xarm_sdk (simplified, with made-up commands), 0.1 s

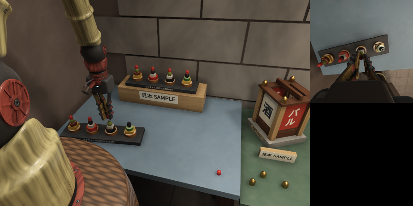R 520 189 121, 1 0 -100, 1 -100 0, 12. Base. Camera -76 -282 685, 75 32 -58, 36 -93 -5
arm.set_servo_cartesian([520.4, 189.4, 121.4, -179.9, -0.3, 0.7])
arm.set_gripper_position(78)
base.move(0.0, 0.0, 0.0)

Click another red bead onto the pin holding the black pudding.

arm.set_servo_cartesian([520.3, 189.5, 113.6, -179.9, -0.4, 0.7])
arm.set_gripper_position(46)
base.move(-0.1, -0.1, 0.0)
